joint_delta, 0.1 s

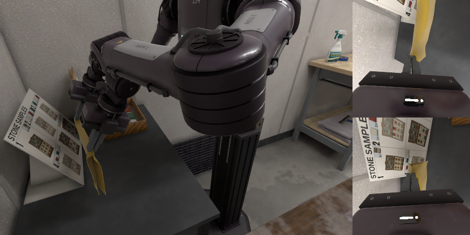R joints 22 25 -52 116 49 -96 87, 505 -115 1052, 51 -9 -85, -85 -17 -49, 2. L joints 76 39 -89 118 -74 -42 80, 476 79 1052, 51 -9 -86, -86 -16 -49, 2. Torso joints 876. Base. Camera 442 567 1393, -35 -79 -50, -91 41 -1

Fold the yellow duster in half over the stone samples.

R500502498501500500502498 L500499500500497499503498 B500500499
